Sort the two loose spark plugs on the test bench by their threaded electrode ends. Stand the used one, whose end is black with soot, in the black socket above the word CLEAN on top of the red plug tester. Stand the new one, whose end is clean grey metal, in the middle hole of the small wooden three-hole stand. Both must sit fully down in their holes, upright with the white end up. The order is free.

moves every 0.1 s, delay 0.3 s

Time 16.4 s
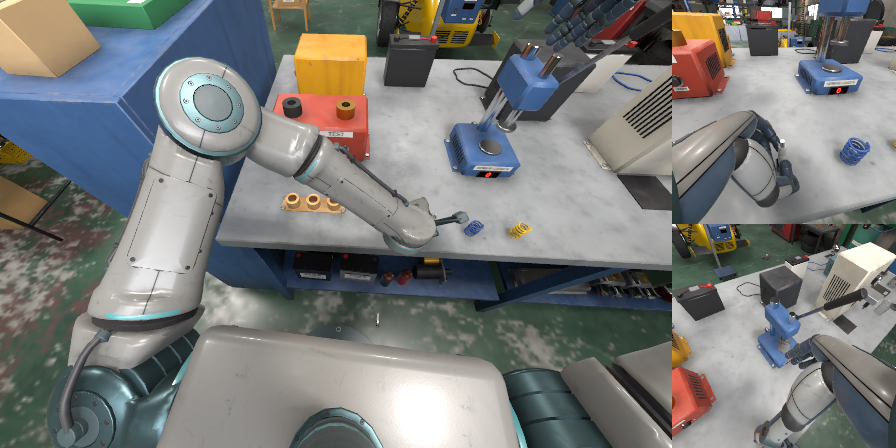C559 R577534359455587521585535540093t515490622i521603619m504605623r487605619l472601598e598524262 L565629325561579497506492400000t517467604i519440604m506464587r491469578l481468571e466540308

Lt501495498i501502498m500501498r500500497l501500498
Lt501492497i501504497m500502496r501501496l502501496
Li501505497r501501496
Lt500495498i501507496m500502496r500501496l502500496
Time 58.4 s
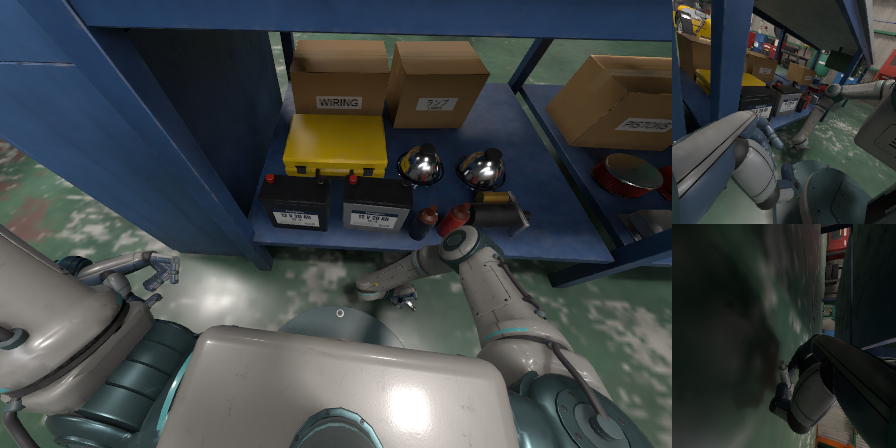C559 R567717294546572448574500567000t518535604i519558604m507533574r492529569l483531560e568606296 L422610278569556454444501417008t518471604i518433605m507464586r492468578l482468570e419516281

R504484496505507500500
R508478494507510500500
R511476491508512499500
R516476488509514499500t499501499i501496498m500500501
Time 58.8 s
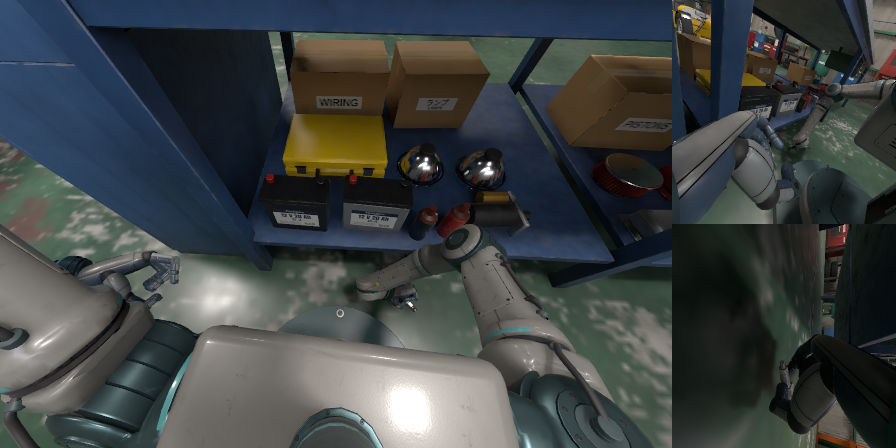C559 R568715293545573448576499564000t518535604i519558604m507533574r492529569l483531560e569605296 L422610278569556454444501417008t518471604i518433605m507464586r492468578l482468570e419516281

R520478487509514500500t499502498i501496497m500500499r500500497
R523481486510514500500t499503498i501495497m500500498l500500499
R525484486510514500500m500500497r500500496l500500498
R526488485509514500500t500504497i501494497m500500497r500500496
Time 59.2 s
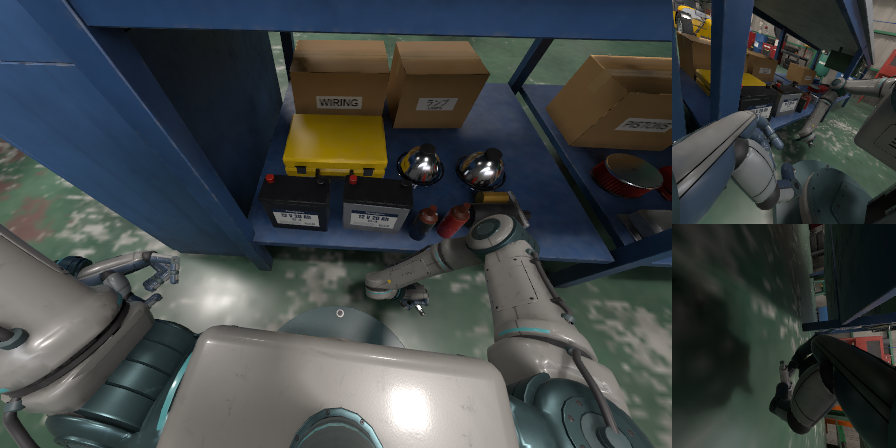C559 R573705289535580451587491548000t518535604i519558604m507533574r492529569l483531560e578597297 L422610278569556454444501417008t518471604i518433605m507464586r492468578l482468570e419516281

R527490485509514499500t500503497i501495497r500500496l501500499e533490480
R527491484509514499500t500500498i501497498
R527492485509513500500t499500499m500500501r500501499l501500502
R528492485509513500500m500500503r500501500
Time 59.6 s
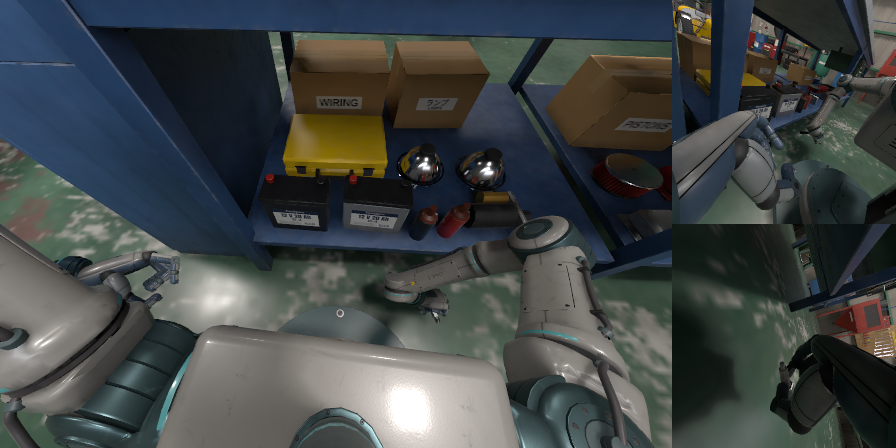C559 R583699282525587457595486527000t518536604i519558604m507533571r492529566l483531558e593590292 L422610278569556454444501417008t518471604i518433605m507464586r492468578l482468570e419516281

R528493485509514499500i500497499r499501501l500500503
R528493485510514499500t500501499m500500503l500500503
R528492485510514500500
R528492484510514500500
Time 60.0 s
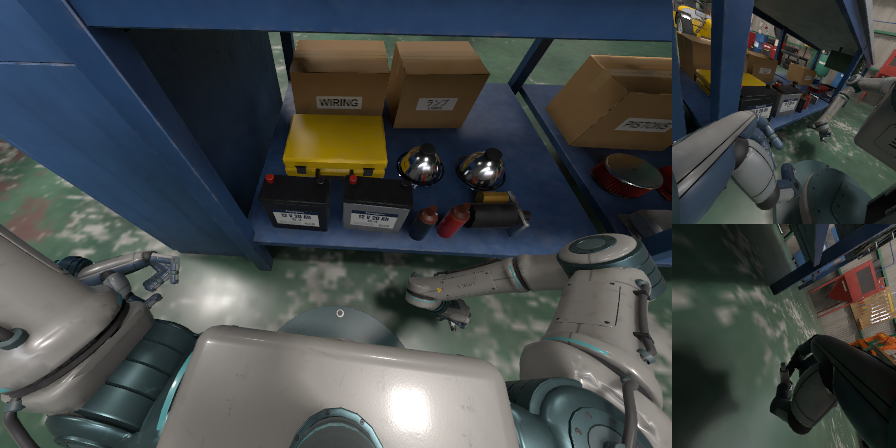C559 R595696276517592465598483505000t517535604i519558603m507533573r492529566l483531558e606585281 L422610278569556454444501417008t518471604i518433605m507464586r492468578l482468570e419516281

R528493484510514499500
R527493484509513500500e519492453
R528493484509513500500e517495445
R528493484510514500500e513497440
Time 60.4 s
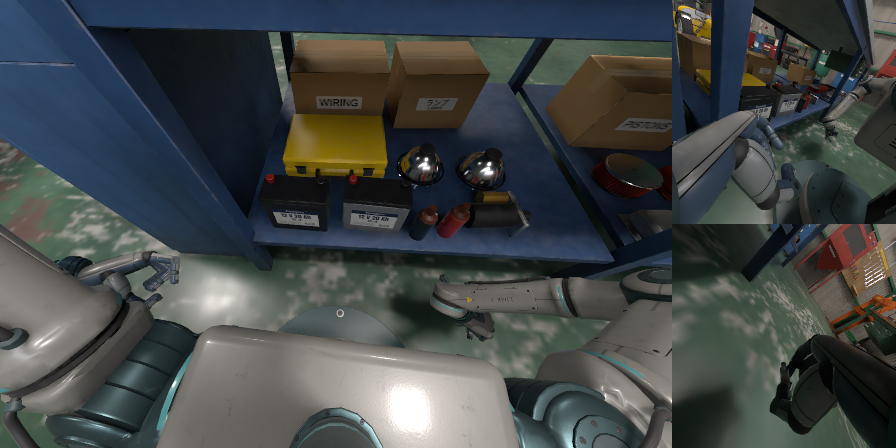C559 R607693269511597477597484481000t517535604i519558604m507533575r492530567l483531560e617580266 L422610278569556454444501417008t518471604i518433605m507464586r492468578l482468570e419516281

R527493485510514499500
R527493484510514499500
R527493483510514500500t500502498r500500499e490514424
R526493484509513500500i501496498m500500499r500500498l501500501e485511436
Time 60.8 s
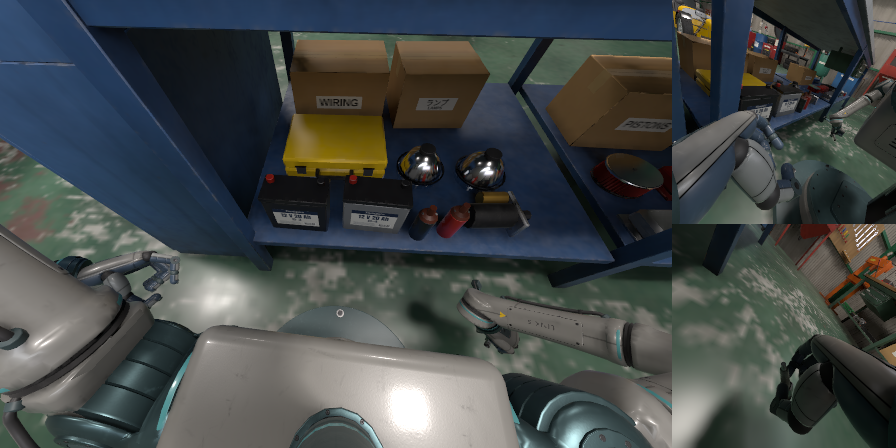C559 R619690263507599489591489460000t517535604i519558604m507533575r492530567l483531560e624577242 L422610278569556454444501417008t518471604i518433605m507464586r492468578l482468570e419516281

R525493484508512499500i501497498r500500497l501500500
R521495488507510499500t500501499
R516496491506508499500r500500499l501500501
R509498495i500497499m500500501
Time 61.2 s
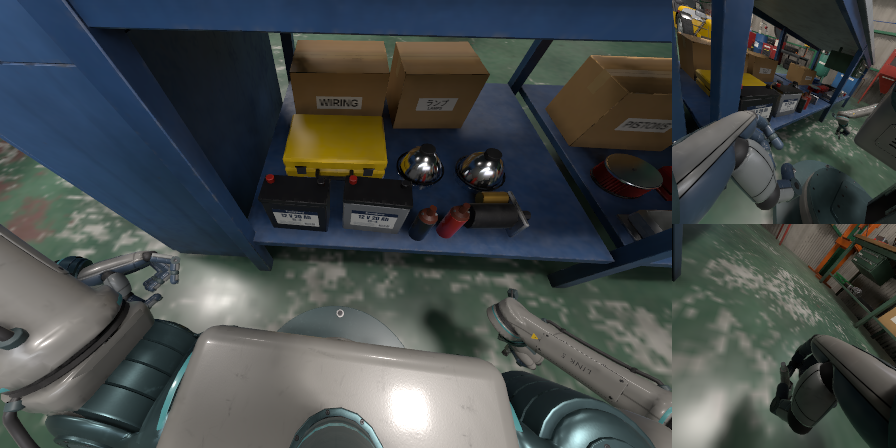C559 R630687257506600501581496441000t517535604i519558604m507533574r492530567l483531560e621582212 L422610278569556454444501417008t518471604i518433605m507464586r492468578l482468570e419516281

R503499498
hold
hold
R499500500500501500500
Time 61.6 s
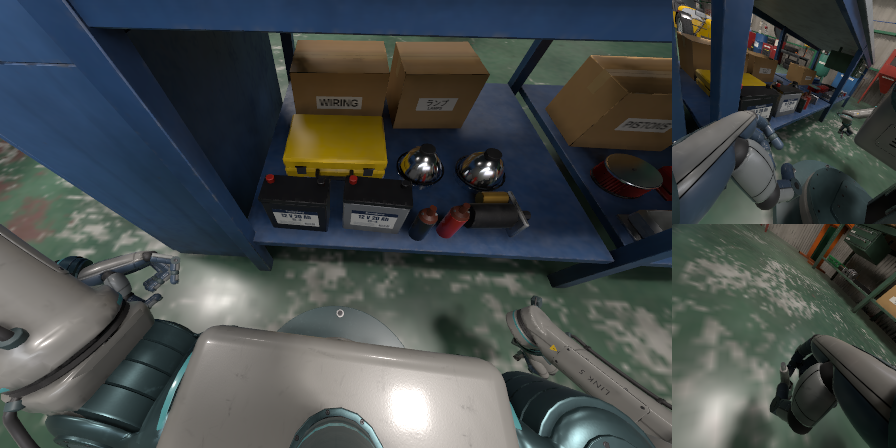C559 R635686254507599507575499434000t518535604i519558604m507533574r492530567l483530559e616583201 L422610278569556454444501417008t518471604i518433605m507464586r492468578l482468570e419516281

hold
R500499500 L500499500
R500497500 L500497500
R500494500e499494499 L500494500e500494500
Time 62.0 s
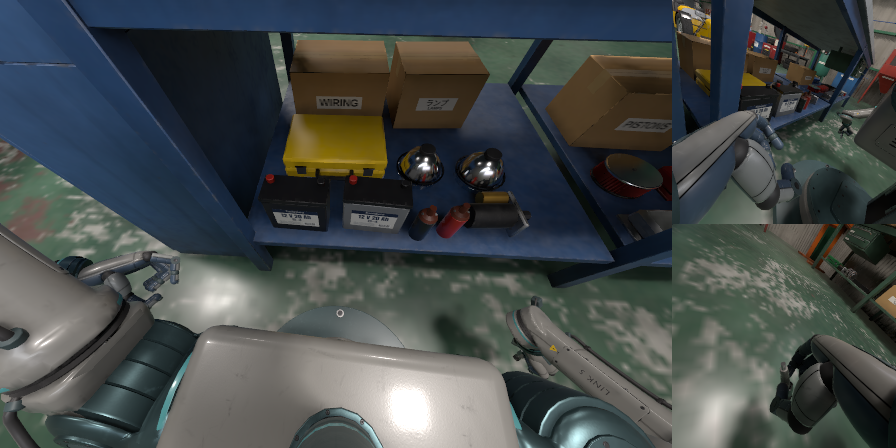C559 R635686254507599507574499433000t518535604i519558604m507533575r492530567l483530560e616583201 L422610278569556454444501417008t518471604i518433605m507464586r492468578l482468570e419516281

R500490500e500489500 L500490500e499490501
R500487500e500485501 L500487500e499487501
R500485500e500484500 L500485500e499485500
R500481500e500481500 L500482500e500481500
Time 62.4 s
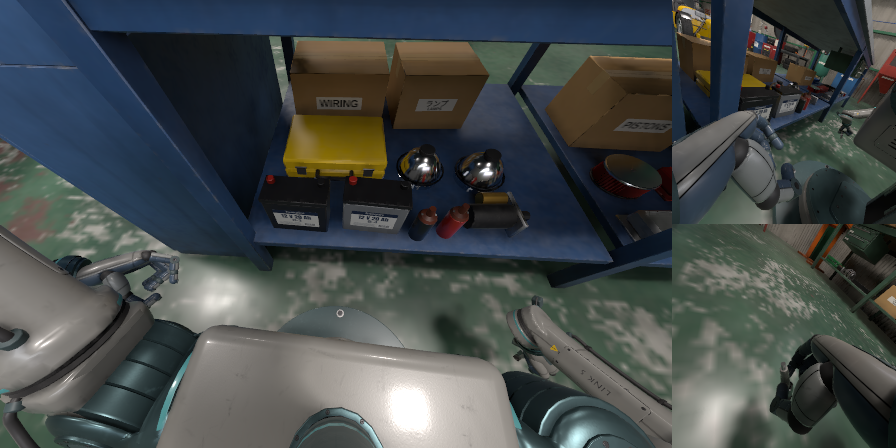C559 R635685253507599507574499433000t518535604i519558604m507533575r492530567l483530560e616583201 L422609278569556454444501417008t518471604i518433605m507464586r492468578l482468570e419516280

R500478500e499479499 L500479500e501479499
R500475500e499478497 L500476500e502477498
R500474501e499477497 L500474500e503476497
R500478500e500478499 L500477500e501478499
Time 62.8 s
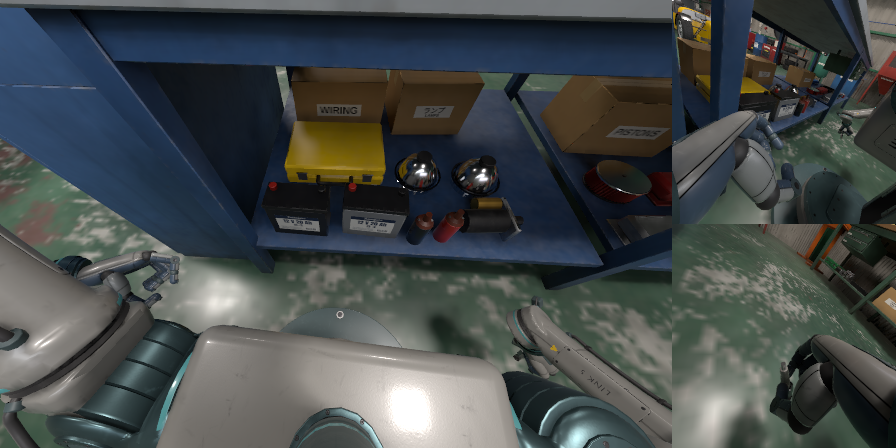C559 R635685253507599507574499433000t518535604i519558604m507533575r492530567l483530560e616584201 L422609278569556454444501417008t518471604i518433605m507464586r492468578l482468570e419517280

R500480500e500479499 L500479500e500479500
R500480500e500479500 L500480500e499480500
R500479500e500479500 L500480500e499480500
R500479500e500479499 L500479500e500479500
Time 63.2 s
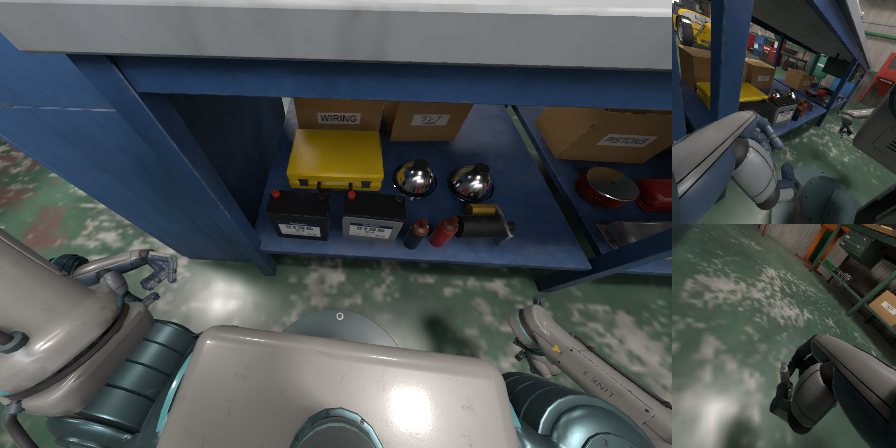C559 R635684254507599507574499433000t518535604i519558604m507533575r492530567l483530560e616584200 L422608278569556454444501417008t518471604i518433605m507464586r492468578l482468570e420516280

R500479500e500479499 L500479500e500479500
R500479500e500478499 L500479500e500479500
R500480500e500478500 L500480500e499480500
R500479500e500478499 L500479500e500479500
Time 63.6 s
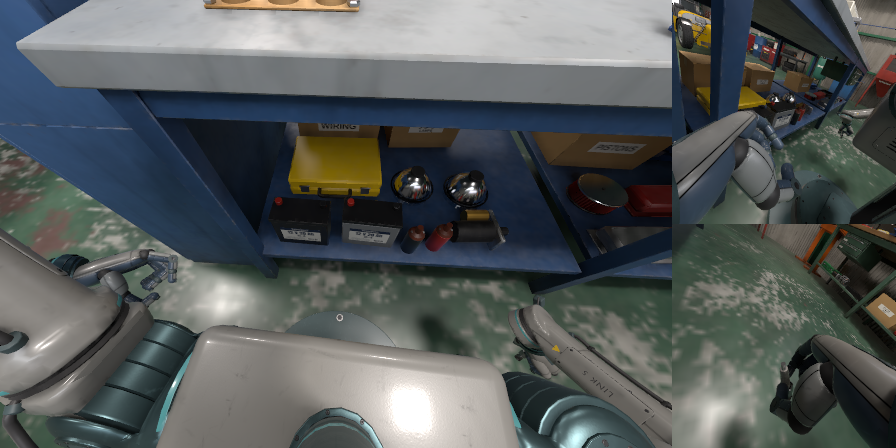C559 R635684254507599507574499433000t518535604i519558604m507533575r492530567l483530560e616584200 L422608278569556454444501417008t518471604i518433605m507464586r492468578l482468570e420516280

R500479500e500479499 L500479500e500480500
R500480500e500479500 L500480500e500480500
R500481500e500479500 L500481500e499480501
R500479500e500478499 L500479500e500479500
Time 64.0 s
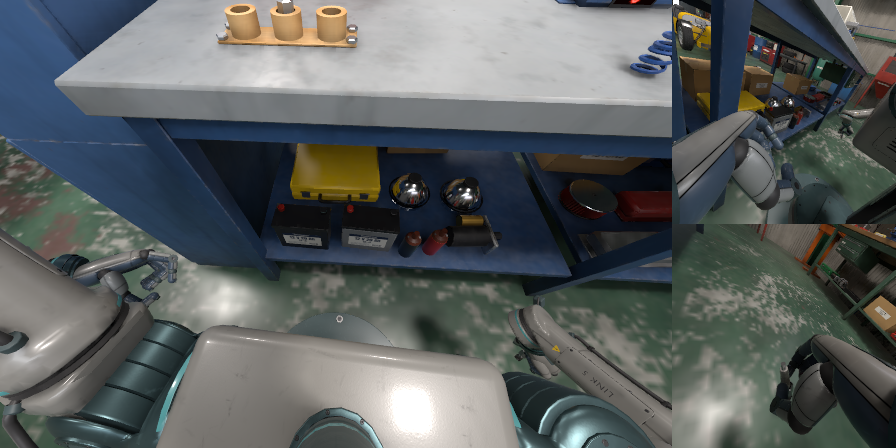C559 R635684254507599507574499433000t518535604i519558604m507533575r492530567l483530560e616584200 L422608279569556454444501417008t518471604i518433605m507464586r492468578l482468570e420516280

R500478500e500478499 L500479500e500479500
R500479500e500479500 L500479500e500480500
R500480500e500480500 L500480500e499480500
R500479500e500478499 L500479500e500479500
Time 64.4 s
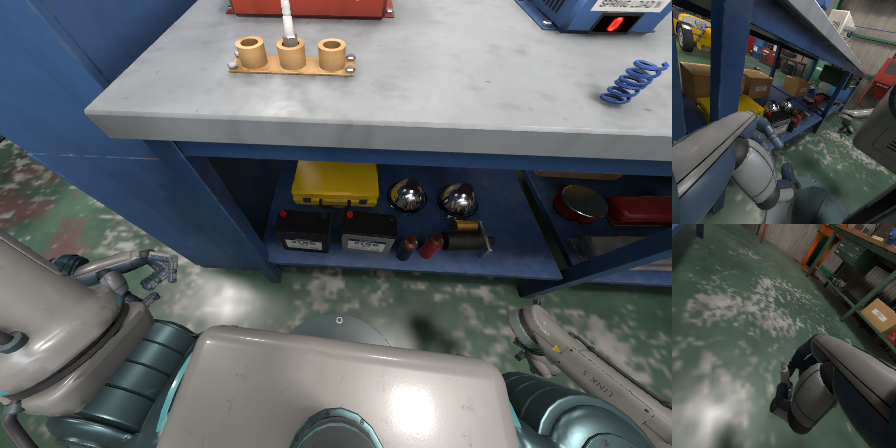C559 R635684254507599507574499433000t518535604i519558604m507533575r492530567l483530560e616584200 L422608279569556454444501417008t518471604i518433605m507464586r492468578l482468570e420516280

R500479500e500478499 L500479500e500479500
R500480500e500479500 L500480500e500480500
R500480500e500480500 L500480500e500480500
R500480500e500480500 L500481500e499480501
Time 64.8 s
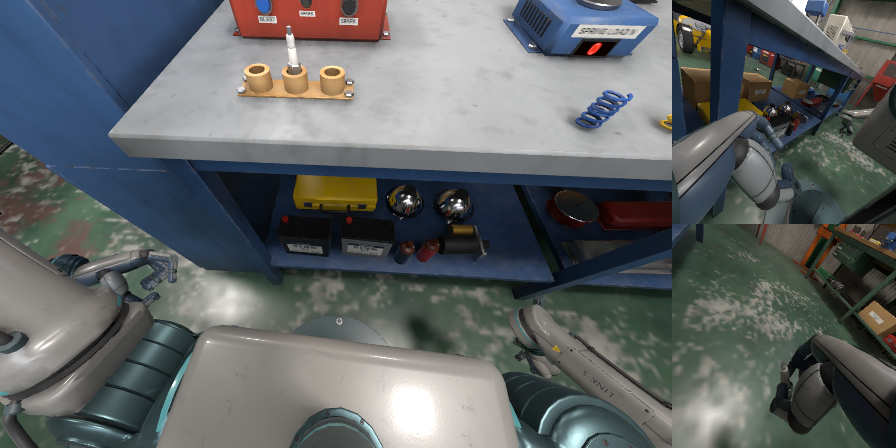C559 R635684254507599507574499433000t518535604i519558604m507533575r492530567l483530560e616584200 L422608279569556454444501417008t518471604i518433605m507464586r492468578l482468570e420516280

R500479500e500478500 L500479500e499479500
R500479500e500478500 L500478500e500479500
R500478500e500478499 L500478500e501478500
R500478500e500478499 L500478500e500479500
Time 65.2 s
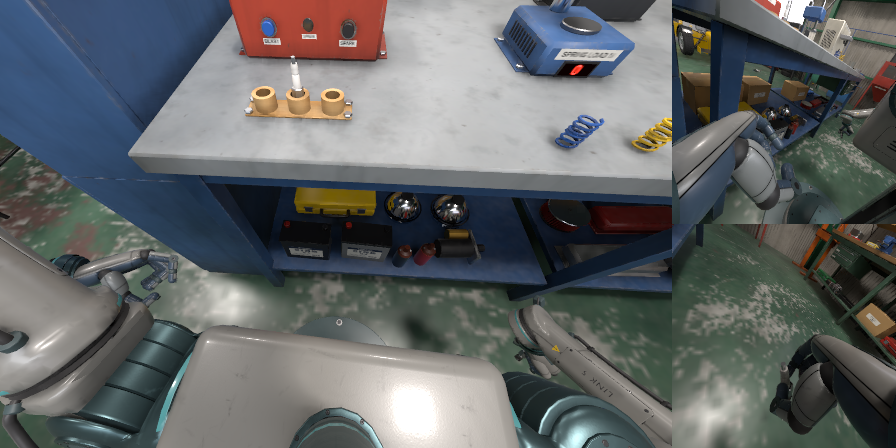C559 R635684254507599507574499433000t518535604i519558604m507533575r492530567l483530560e616584200 L422608279569556454444501417008t518471604i518433605m507464586r492468578l482468570e420516280

R500479500e500478499 L500479500e500479500
R500480500e500479500 L500480500e499480500
R500478500e500478499 L500479500e500479500
R500478500e500478499 L500478500e500479500
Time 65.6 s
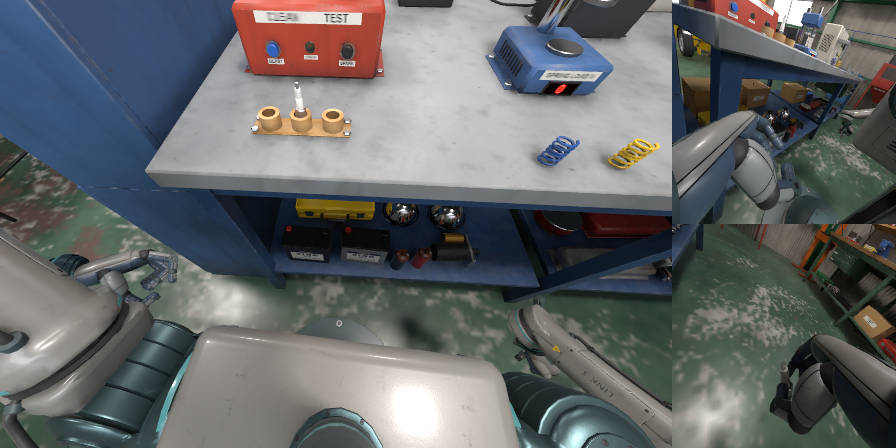C559 R635684254507599507574499433000t518535604i519558604m507533575r492530567l483530560e616584200 L422608279569556454444501417008t518471604i518433605m507464586r492468578l482468570e420516280

R500479500e500479500 L500479500e500479500
R500480500e500479500 L500480500e499480500
R500479500e500479500 L500479500e500480500
R500480500e500479500 L499480500e500480500
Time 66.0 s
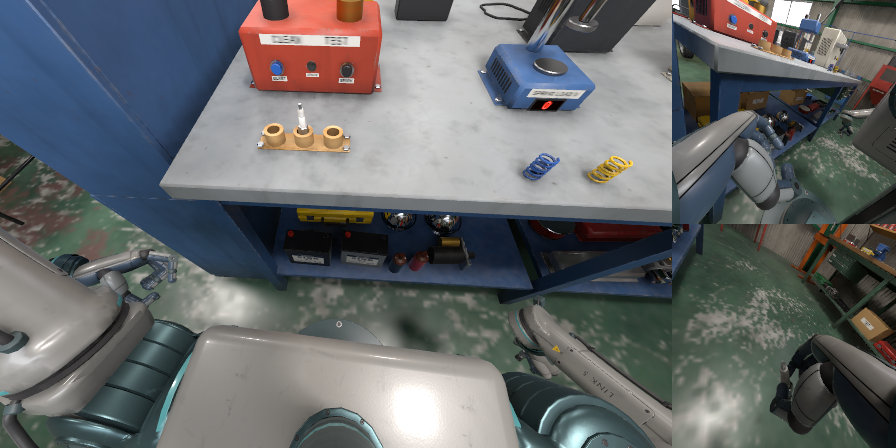C559 R635684253507599507574499433000t518535604i519558604m507533575r492530567l483530560e616584200 L422608279569556454444501417008t518471604i518433605m507464586r492468578l482468570e420516280

R500480500e500480500 L500481500e499480500
R500481500e500480501 L500482500e498481501
R500484500e501480502 L500484500e498482503
R500487501e501483503 L500487500e497485503
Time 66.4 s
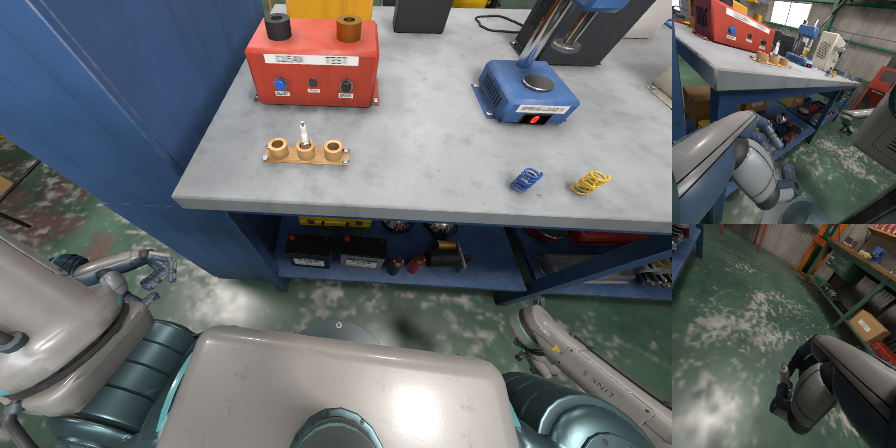C559 R635684253507599507574499433000t518535604i519558604m507533575r492530567l483530560e616584200 L422608279569556454444501417008t518471604i518433605m507464586r492468578l482468570e420516280

R500490501e501488501 L500490500e499489502
R500493500e500493500 L500493500e500494500
Re500497500
hold
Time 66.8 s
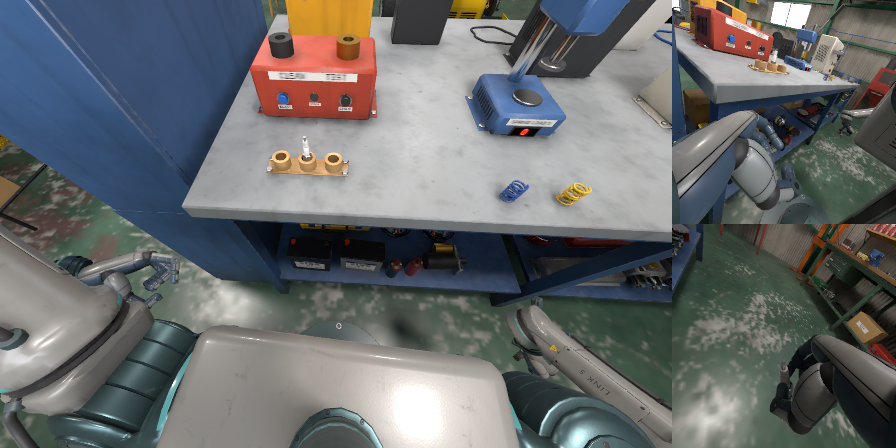C559 R635686254507599507574499433000t518535604i519558604m507533575r492530567l483530560e616584201 L422610279569556454444501417008t518471604i518433605m507464586r492468578l482468570e419517281

hold
R500498500 L500499500
R500494500e499495498 L500495500e500495500
R500488500e500488499 L500488500e500488500
R500482501e500481500 L500482500e500482500
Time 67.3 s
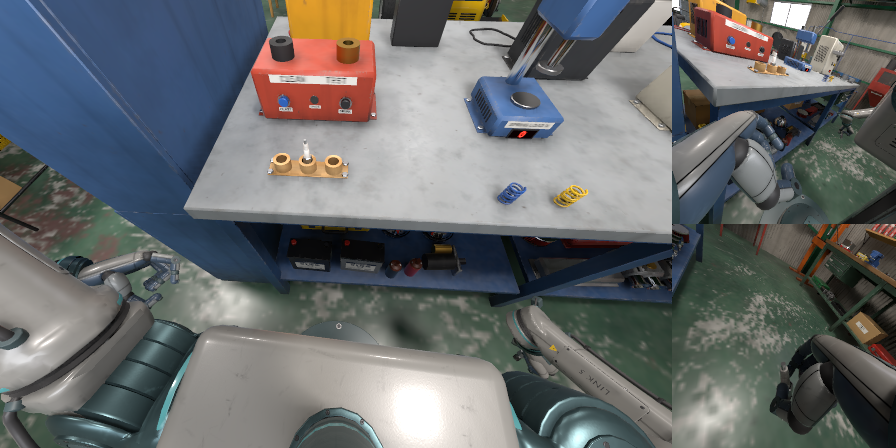C559 R635686254507599507574499433000t518535604i519558604m507533575r492530567l483530560e616583201 L422610279569556454444501417008t518471604i518433605m507464586r492468578l482468570e419516281

R500477500e499478498 L500477500e501478499
R500473500e498476496 L500473500e503475497
R500475500e499477498 L500475499e502476498
R500477500e500477499 L500477499e501478499
